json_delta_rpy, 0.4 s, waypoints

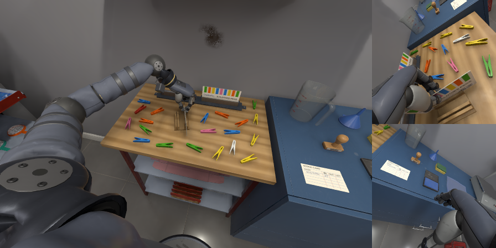R 350 -450 209, 0 0 -100, 100 0 0, 96, tips 15 -12 123, 21 106 124, 4 106 125, -13 107 122, -28 104 102. L 559 304 90, 0 0 -100, -57 82 0, 0, tips 15 -37 125, 24 -52 126, 6 -52 126, -10 -41 66, -21 -39 60. Base. Head 31 47. Camera 118 40 547, 58 34 -74, 51 -86 0

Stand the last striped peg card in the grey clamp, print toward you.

{"right": {"position": {"x": 0.1, "y": 0.1, "z": 0.0}, "thumb": {"thumb_x": -0.1, "thumb_y": 0.1, "thumb_z": 0.0}, "ring": {"ring_x": 0.0, "ring_y": -0.1, "ring_z": 0.0}}, "left": {"position": {"x": 0.0, "y": 0.0, "z": 12.2}, "thumb": {"thumb_x": 0.8, "thumb_y": -10.2, "thumb_z": -4.0}, "index": {"index_x": -2.2, "index_y": 4.1, "index_z": -2.2}, "middle": {"middle_x": 0.0, "middle_y": 6.1, "middle_z": -3.2}, "ring": {"ring_x": 0.0, "ring_y": 0.0, "ring_z": -4.0}, "little": {"little_x": 1.0, "little_y": 0.0, "little_z": -3.0}}}
